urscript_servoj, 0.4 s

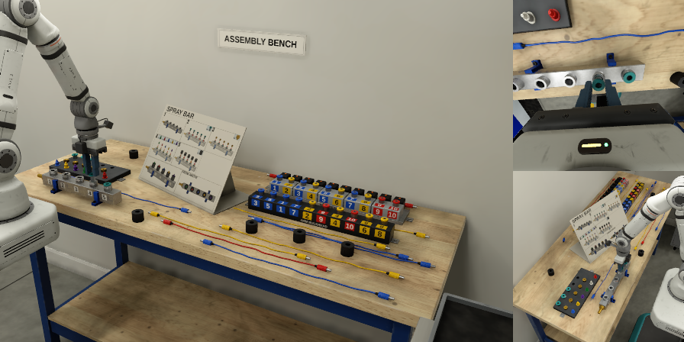R joints -1 16 137 0 27 2, 406 6 103, 0 0 -100, -2 -100 0, 24. Torso joints 547. Base. Camera -716 -1198 741, 82 43 -38, 47 -88 1
servoj([-0.0185, 0.2856, 2.3944, -0.0028, 0.4664, 0.0373])
rq_move(199)
set_torso([0.547])
set_base([0.000, 0.000, 0.0000])

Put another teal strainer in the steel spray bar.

servoj([-0.0182, 0.3387, 2.4030, -0.0030, 0.4044, 0.0373])
rq_move(213)
set_base([0.000, 0.000, 0.0003])
